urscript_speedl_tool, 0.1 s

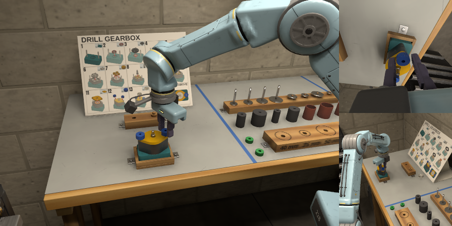R -14 405 621, -1 100 0, 61 1 -79, 30. Base. Camera 506, 1 50 87, 100 -1 0

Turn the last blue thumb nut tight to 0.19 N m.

speedl(in_tool([-0.027, 0.003, 0.003, 0.00, -0.01, -2.16]), a=5)
rq_move(148)
set_base([0.000, 0.000, 0.00])
